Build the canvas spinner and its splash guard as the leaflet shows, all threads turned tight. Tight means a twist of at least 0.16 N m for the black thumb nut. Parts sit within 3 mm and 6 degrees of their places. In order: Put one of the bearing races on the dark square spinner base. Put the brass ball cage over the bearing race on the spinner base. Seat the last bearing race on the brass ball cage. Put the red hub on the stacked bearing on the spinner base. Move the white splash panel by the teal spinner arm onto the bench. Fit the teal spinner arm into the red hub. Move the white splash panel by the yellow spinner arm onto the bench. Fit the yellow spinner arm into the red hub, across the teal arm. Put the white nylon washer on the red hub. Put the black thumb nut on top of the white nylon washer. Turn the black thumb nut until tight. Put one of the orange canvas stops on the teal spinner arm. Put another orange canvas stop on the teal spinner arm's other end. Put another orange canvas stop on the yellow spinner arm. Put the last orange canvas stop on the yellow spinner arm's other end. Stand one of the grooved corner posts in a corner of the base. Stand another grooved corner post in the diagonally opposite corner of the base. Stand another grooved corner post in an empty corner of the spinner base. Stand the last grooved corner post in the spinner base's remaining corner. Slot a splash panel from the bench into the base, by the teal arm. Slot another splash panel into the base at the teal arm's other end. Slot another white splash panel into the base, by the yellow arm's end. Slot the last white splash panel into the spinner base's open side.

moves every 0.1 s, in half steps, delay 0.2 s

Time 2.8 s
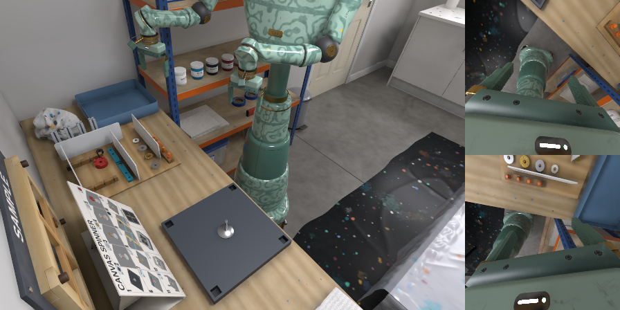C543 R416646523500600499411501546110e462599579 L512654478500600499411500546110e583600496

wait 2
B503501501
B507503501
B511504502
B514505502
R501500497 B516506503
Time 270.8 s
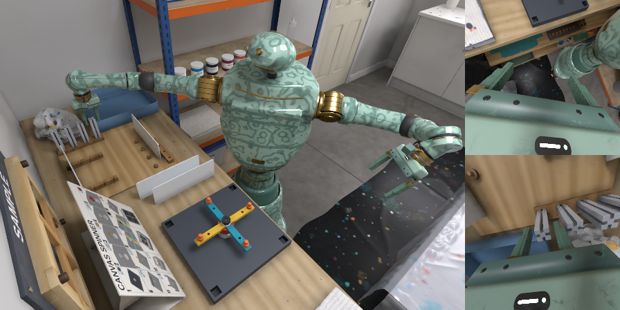C543 R337708510500600500422500438044e406660529 L622668398444583495492500600110e672656462

hold
hold
hold
R500500500500498500474
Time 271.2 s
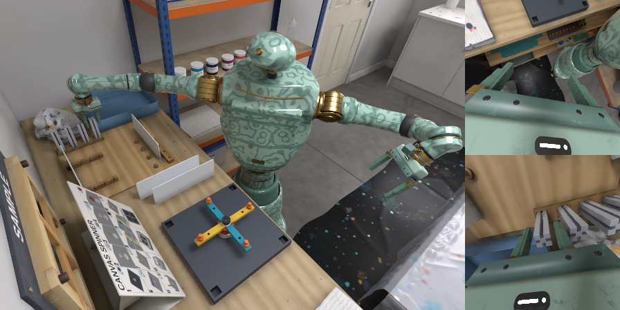C543 R337711510499600500422499438044e406661530 L622668398444583495492500600110e672656462

hold
R500500500500500500500
hold
hold
hold
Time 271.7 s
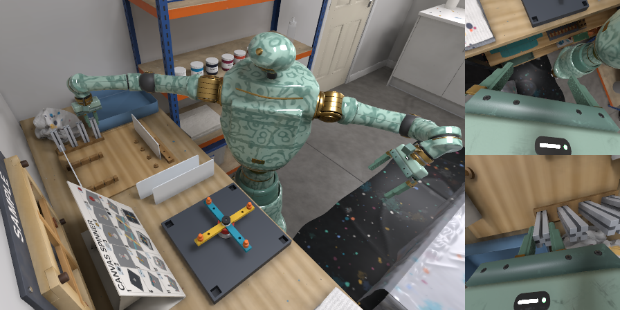C543 R337711510500600500422499437026e406661530 L622668398444583495492500600110e672656462

R500488500e497504495
R500476500
R500462500
R504450495
R514448474
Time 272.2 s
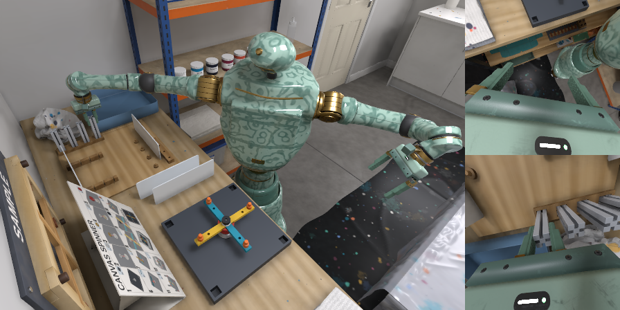C543 R337706510500600500422499437026e406660529 L622668398444583495492500600110e672656462

R525454449
R537466424
R547478410
R551486404e497494492
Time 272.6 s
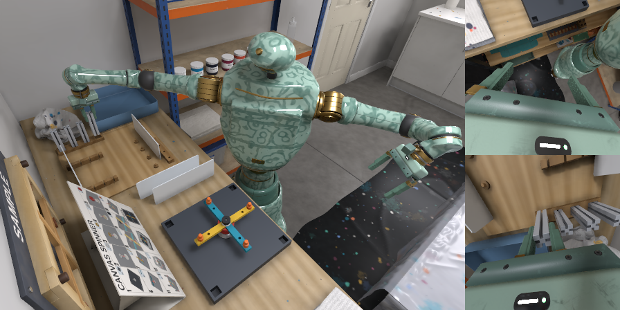C543 R341697500499600500422499437026e406657530 L622668398444583495492500600110e672656462

R551488404e491490484
R553486403e490486478
R555486404e489484474
R556486406e487486467
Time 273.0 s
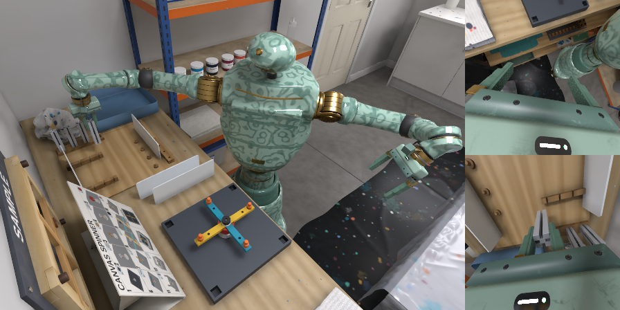C543 R351694482499600500422500437026e405656528 L622668398444583495492500600110e673656462

R558486407
R560486410
R563484411
R567484413
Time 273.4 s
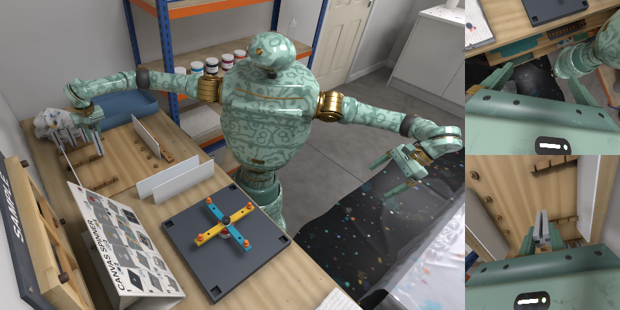C543 R364691460499600500422500437026e402651520 L622668398444583495492500600110e672656462

R569486416
R570486418
R571484420498502501500
R574484425
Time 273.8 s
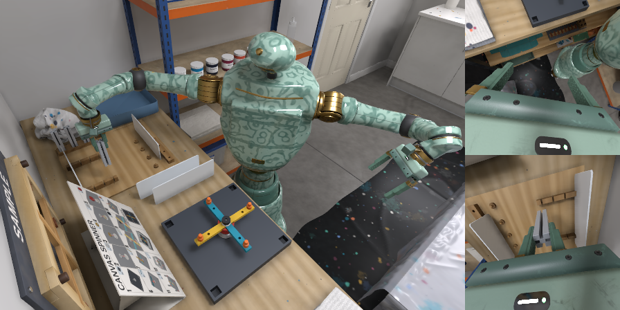C543 R379688442500600500422500437026e400647509 L622668398444583495492500600110e672656462

R577484428
R580484429
R581486430e501474434
R583490433
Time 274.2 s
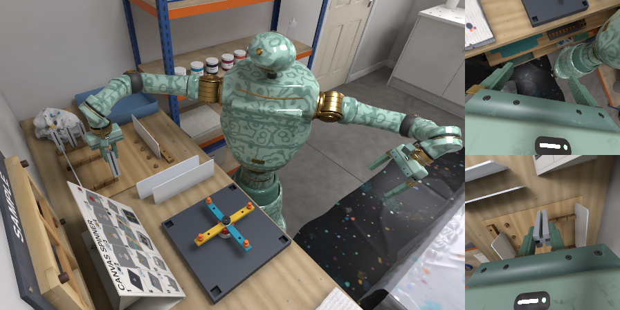C543 R393685427499600500421499438026e399644500 L622668398444583495492500600110e672656462

R584496435
R585514440
R583528441
R584534445
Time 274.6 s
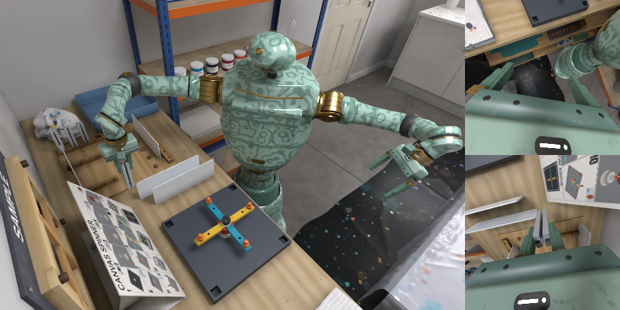C543 R411684413499600500421499438026e401640485 L622668398444583495492500600110e672656462

R585536447499500498500
R581536449
R578534451
R568530458e529500444
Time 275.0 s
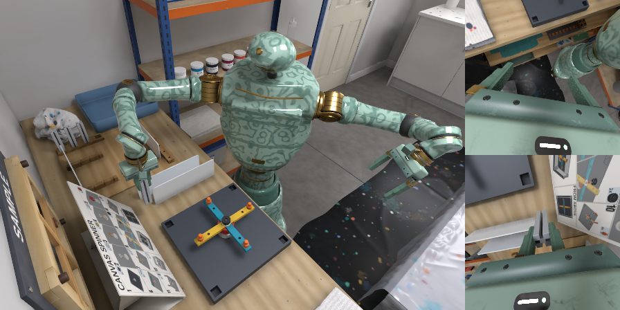C543 R429691401499600501421500438026e405639470 L622668398444583495492500600110e672656462

R557524466
R542518473
R529512482
R515506490
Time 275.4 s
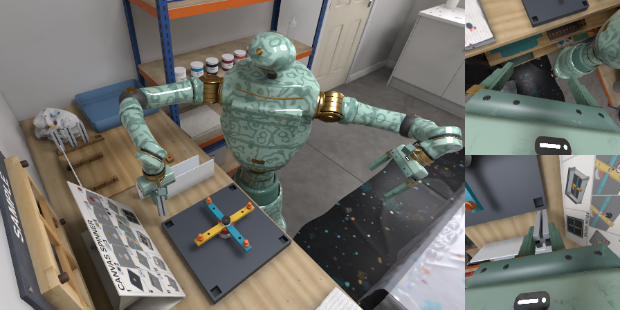C543 R442698392499600501421500438026e411640458 L622668398444583495492500600110e673656462

hold
hold
hold
R502504499
R502512496
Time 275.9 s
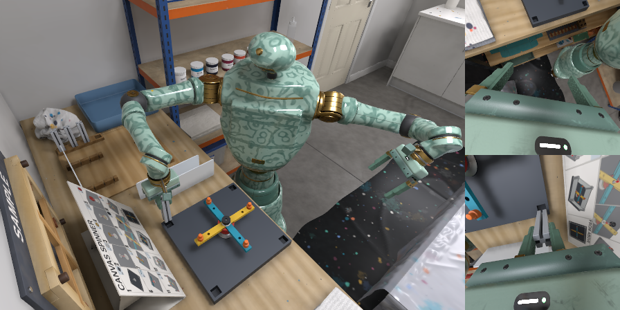C543 R445699390499600500421500438026e413640454 L622668398444583495492500600110e673656462

R504518495
R504518495499500498500
R504516495
R502512496
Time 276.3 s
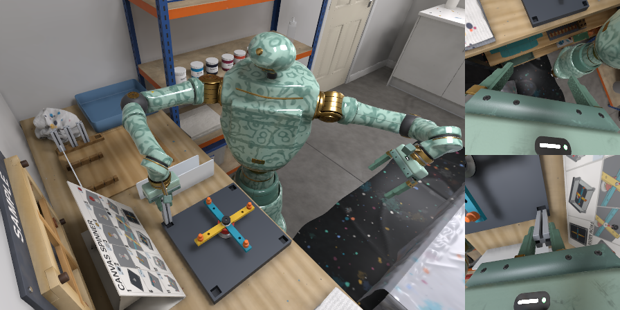C543 R446702389499600500421500438026e414642453 L622668398444583495492500600110e672656462

R502510499
R500508500
hold
hold
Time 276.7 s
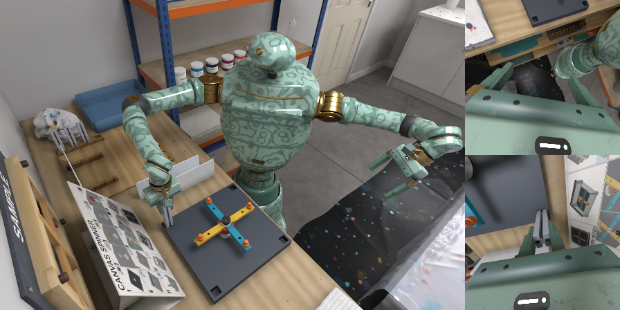C543 R446705388500600500421500438026e414643452 L622668398444583495492500600110e672656462

hold
R498508501
R498518501
R500522500
R500516500
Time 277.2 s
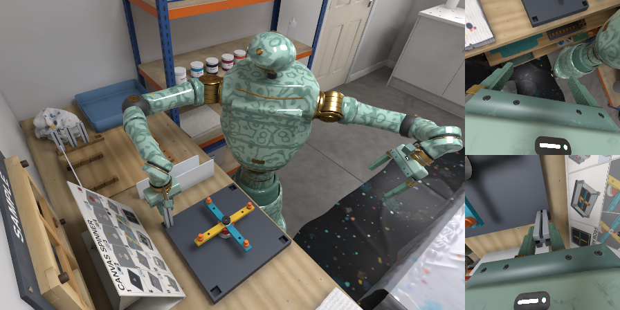C543 R446706388500600500421500438026e414644452 L622668398444583495492500600110e672656462

R500508500
hold
hold
R498500501500500500518
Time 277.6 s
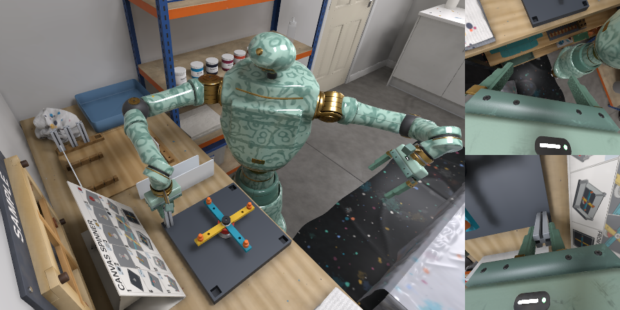C543 R446710388500600500421500438026e414646452 L622668398444583495492500600110e672656462

hold
hold
R501498502
hold
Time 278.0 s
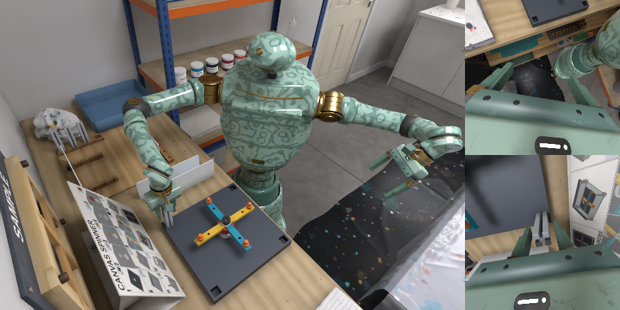C543 R446710388500600500421500438044e414646452 L622668398444583495492500600110e673656462

hold
hold
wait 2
R500490500
R500476500
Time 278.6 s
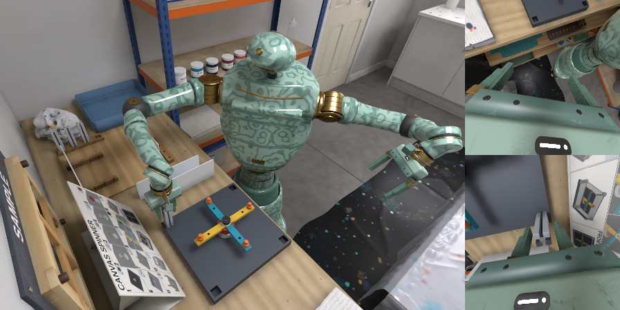C543 R446710388500600500421500438044e414646452 L622668398444583495492500600110e672656462

R500460500
R496450505500502500500
R480448516498508501500
R459454533497514499500
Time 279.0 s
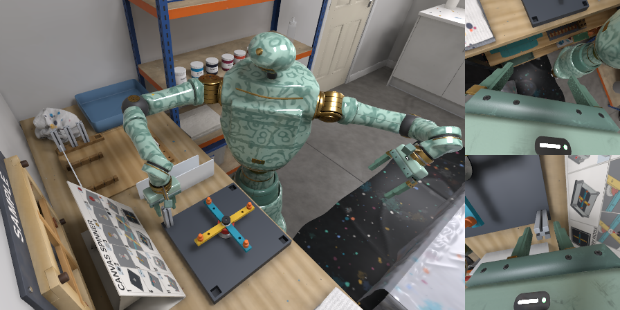C543 R446702388500600500421500439044e414642453 L622668398444583495492500600110e672656462

R437472550498520497500
R424490562498526497500
R417498567496528498500
R415498568494528499500
